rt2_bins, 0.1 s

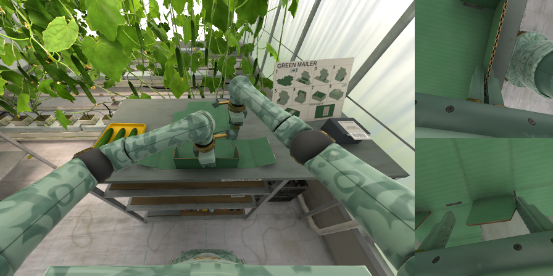R 611 -119 53, 1 -1 -100, 100 3 1, 96. L 433 -20 46, 3 -21 -98, -100 -1 -3, 3. Base. Head 0 49. Camera 150 0 513, 66 0 -75, 0 -100 0

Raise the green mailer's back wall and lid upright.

0 124 128 133 128 128 128 34 128 128 128 128 128 128 255 128 128 128 128 128
